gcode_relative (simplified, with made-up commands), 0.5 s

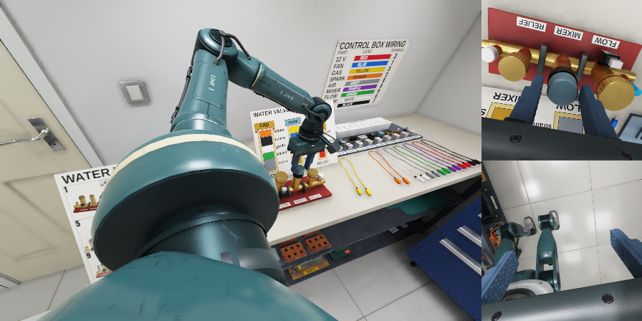R 308 -280 368, 0 0 -100, 0 -100 0, 110. L 406 444 141, 0 -1 -100, -100 3 0, 43. Base. Head 71 38. Camera 57 81 533, 26 74 -62, 95 -33 0

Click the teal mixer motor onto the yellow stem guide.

T2 G91 G1 X0.2 Y0.4 Z38.4
